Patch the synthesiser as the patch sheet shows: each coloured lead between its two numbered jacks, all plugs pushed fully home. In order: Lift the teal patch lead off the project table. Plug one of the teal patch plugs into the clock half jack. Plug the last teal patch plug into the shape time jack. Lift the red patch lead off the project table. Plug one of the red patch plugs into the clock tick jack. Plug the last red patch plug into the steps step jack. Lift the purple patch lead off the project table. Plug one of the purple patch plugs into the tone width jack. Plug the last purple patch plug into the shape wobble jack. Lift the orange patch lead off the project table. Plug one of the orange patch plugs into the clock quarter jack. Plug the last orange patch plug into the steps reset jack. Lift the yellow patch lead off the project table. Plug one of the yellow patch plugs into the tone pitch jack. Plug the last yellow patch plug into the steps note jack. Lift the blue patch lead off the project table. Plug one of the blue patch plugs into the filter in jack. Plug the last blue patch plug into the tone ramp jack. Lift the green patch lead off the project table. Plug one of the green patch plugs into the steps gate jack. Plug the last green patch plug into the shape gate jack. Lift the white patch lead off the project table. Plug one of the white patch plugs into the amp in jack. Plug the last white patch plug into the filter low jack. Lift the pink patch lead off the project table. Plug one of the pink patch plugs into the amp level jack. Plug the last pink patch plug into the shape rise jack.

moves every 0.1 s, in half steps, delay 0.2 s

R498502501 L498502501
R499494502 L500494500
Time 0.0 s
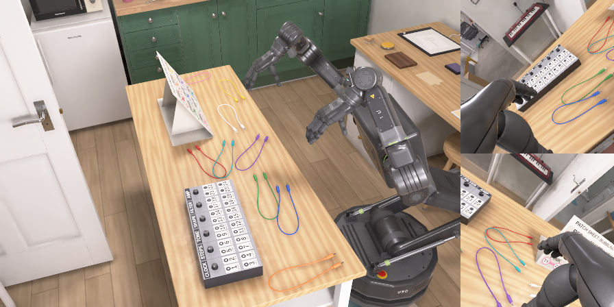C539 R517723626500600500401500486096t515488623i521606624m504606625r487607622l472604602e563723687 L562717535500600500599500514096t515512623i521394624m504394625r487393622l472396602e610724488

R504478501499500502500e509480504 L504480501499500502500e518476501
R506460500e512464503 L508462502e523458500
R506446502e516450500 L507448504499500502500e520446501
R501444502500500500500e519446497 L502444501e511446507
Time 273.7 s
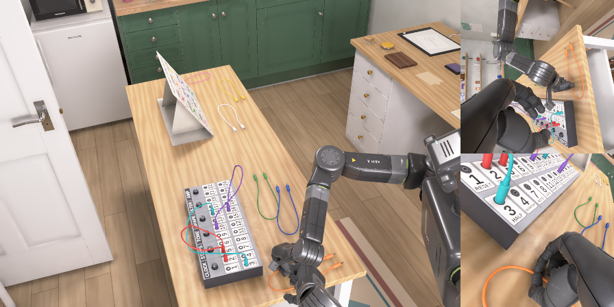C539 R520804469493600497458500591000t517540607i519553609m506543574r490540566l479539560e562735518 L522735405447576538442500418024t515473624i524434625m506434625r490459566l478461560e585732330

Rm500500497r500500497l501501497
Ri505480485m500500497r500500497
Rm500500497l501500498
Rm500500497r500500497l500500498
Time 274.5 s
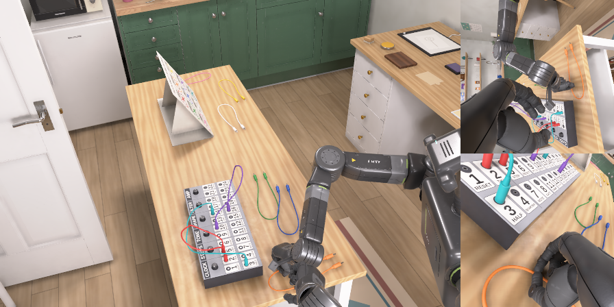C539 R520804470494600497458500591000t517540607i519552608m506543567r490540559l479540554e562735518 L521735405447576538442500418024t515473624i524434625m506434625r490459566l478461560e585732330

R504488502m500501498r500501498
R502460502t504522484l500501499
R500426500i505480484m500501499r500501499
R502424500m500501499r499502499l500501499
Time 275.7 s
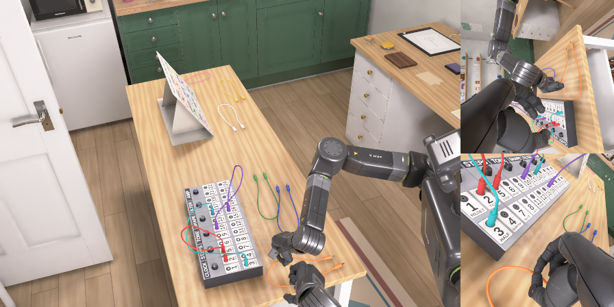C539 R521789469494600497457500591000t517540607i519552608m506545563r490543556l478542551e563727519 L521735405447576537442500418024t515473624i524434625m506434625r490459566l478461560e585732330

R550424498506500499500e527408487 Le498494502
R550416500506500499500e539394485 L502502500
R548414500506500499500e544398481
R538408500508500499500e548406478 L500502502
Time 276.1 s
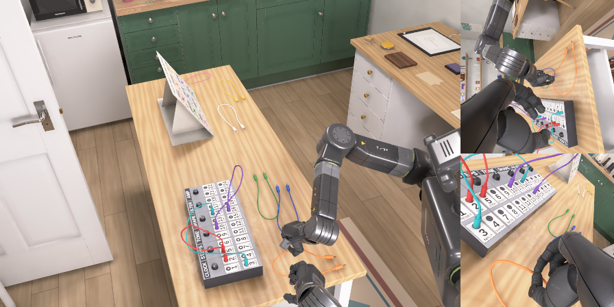C539 R529776469493600501457496590000t517540607i519552608m506545563r490543556l478542551e566714518 L521735405447576538442500419024t515473624i524434625m506434625r490459566l478461560e586731330

R528404499508500499500e553410474
R520404500508502499500e552424476
R514404500506502499500e555430473
R510402501506500499500e552442478 L500502502
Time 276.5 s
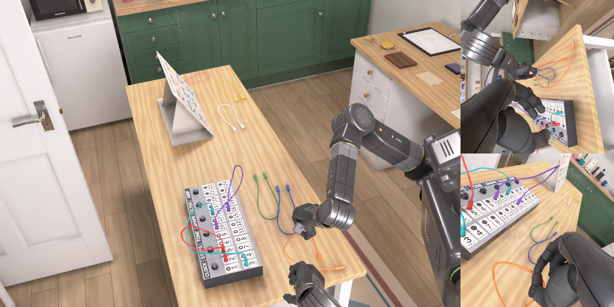C539 R536757469493600506458491590000t517540607i519552608m506545563r490543556l478542551e576694515 L521735405447576538442500418024t515473624i524434625m506434625r490459566l478461560e585731330

R510402501506500501500e542456483
R512402501508500501500e534468484
R512402501508500501500e532470482 L502500502
R510408501506498499500e528476483
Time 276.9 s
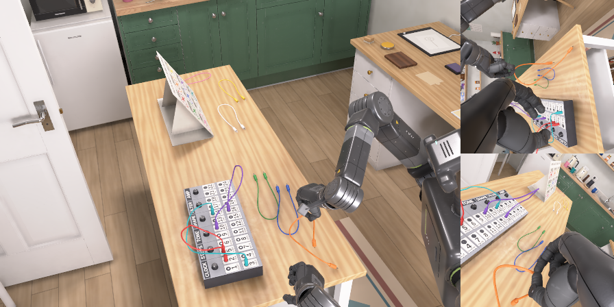C539 R538736469492599511458487590000t517540607i519552609m506545563r490543556l478542551e587682511 L521735405447576538442500418024t515473624i524434625m506434625r490459566l478461560e585732330

R504420504504494500500e527478487
R499452508504480498500 L500502502
R495480511502468498500
R493496511498462496500 L500502502500502500500
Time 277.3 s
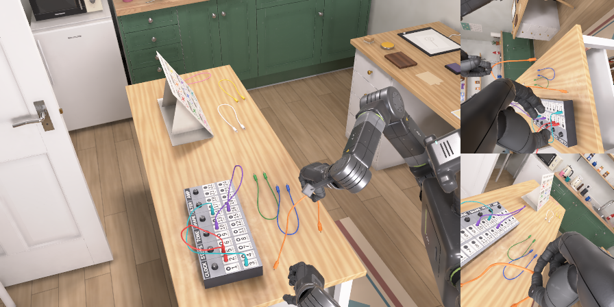C539 R539717469492599514455484588000t517540607i519552609m506545563r490543556l478542551e593676509 L521735405447576538442500418024t515473624i524434625m506434625r490459566l478461560e585732330

R491500511498460496500
R491502511498460496500
R491502511498462496500
R489500511498462496500
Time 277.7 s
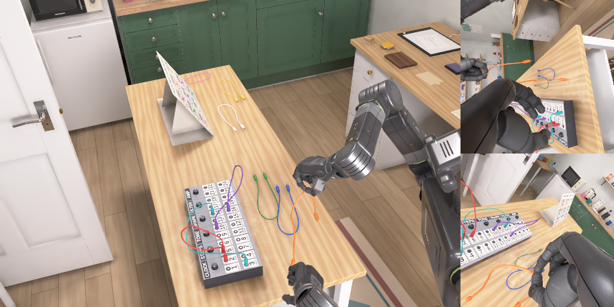C539 R537716471492599512432486572000t517540607i519552609m506545563r490543556l478542551e594676517 L521735405448576538441500419024t515473624i524434625m506434625r490459566l478461560e585732330

R487500512498460496500e503510544 L502502502
R487500514498460496500e499516546 L500502502
R487500514498460496500e492524549
R485502514498462496500e491526545
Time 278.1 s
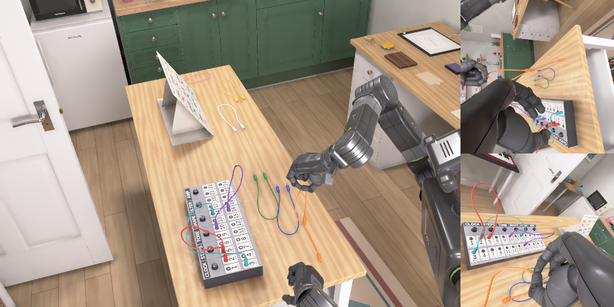C539 R534716473492599508414489550000t517540607i519552609m506545563r490543556l478542551e594678526 L521735404448576538441500419024t515473624i524434625m506434625r490459566l478461560e585732330

R485502514498462496500
R485502514498462496500
R484500516498460496500 L502500500
R484500516498460496500
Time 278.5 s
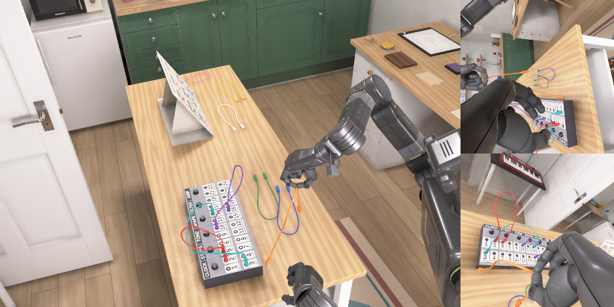C539 R530716475494600505403493524000t518540607i519552609m506545563r490543556l478542551e592684536 L520735405448576538441500419024t515473624i524434625m506434625r490459566l478461560e585732330

R482500516498462496500 L500502502
R480500516498462496500
R478502519498460496500
R476502521498460496500e490528521
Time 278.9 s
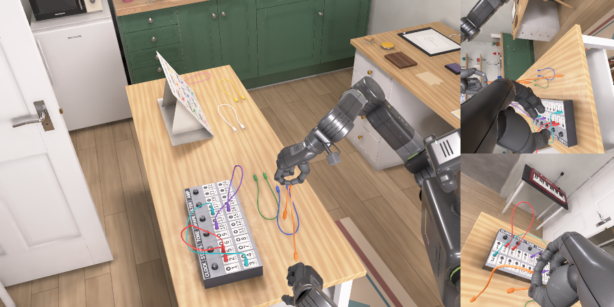C539 R526716478496600503400496496000t518540607i519552609m506545563r490543556l478542551e591690544 L520735404448576538441500419024t515473624i524434625m506434625r490459566l478461560e585732330

R472502523498462496500e490526515
R465500528498462496500e483528508 L502500502
R457500531498464496500e478530503
R457500531498472498500
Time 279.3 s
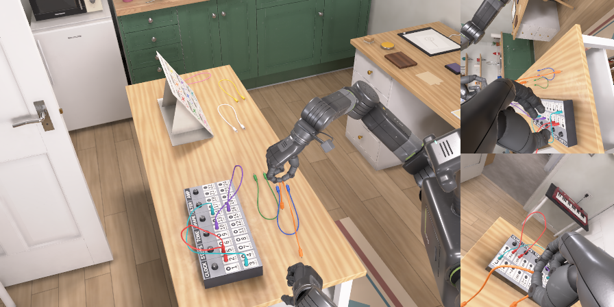C539 R520716482499600501405499469000t518540607i519552609m506545563r490543556l478542551e588696549 L520735404448576538441500419024t515473624i524434625m506434625r490459566l478461560e585732330

R465502526500484500500 L502502502
R482502516500492500500
R497500506
hold
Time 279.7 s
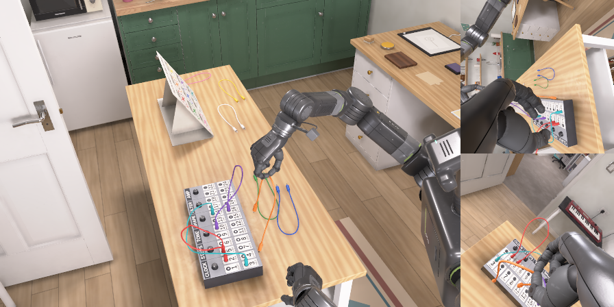C539 R511716487501600500412500453000t518540607i519552609m506545563r490543556l478542551e584701548 L520735404448576538441500419024t515473624i524434625m506434625r490459566l478461560e585732330

L502500502
hold
hold
hold
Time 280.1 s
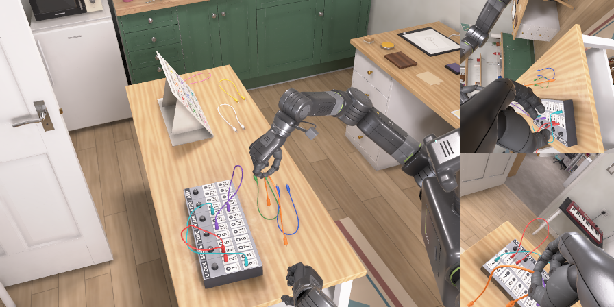C539 R511716487500600500412500452000t518540607i519552609m506545563r490543556l478542551e584702548 L520735404448576538441500419024t515473624i524434625m506434625r490459566l478461560e585732330

R502502502
hold
hold
hold
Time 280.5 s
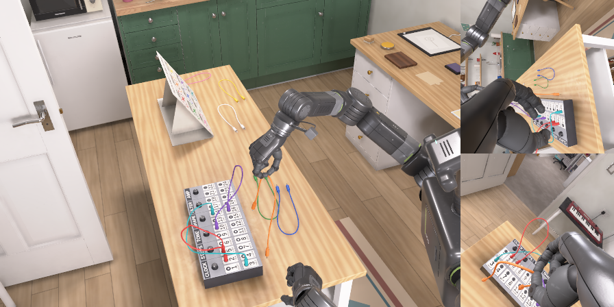C539 R511716487500600500412500452000t518540607i519552609m506545563r490543556l478542551e584702548 L520735404448576538441500419024t515473624i524434625m506434625r490459566l478461560e585732331

hold
hold
hold
hold
